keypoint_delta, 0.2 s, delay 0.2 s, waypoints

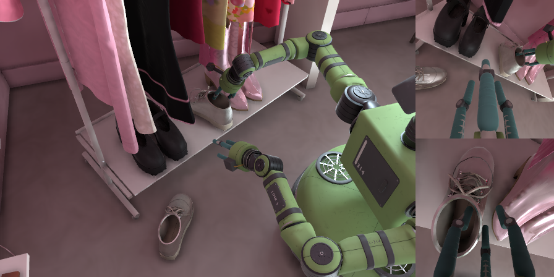R 48 1030 1085, -31 89 33, -2 -35 94, 49. L 43 970 776, -54 48 70, 15 -76 64, 48. Camera 1294, 0 77 64, 100 0 0

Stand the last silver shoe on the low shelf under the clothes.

R516436472497500493520510495 L494514481500500501501500501
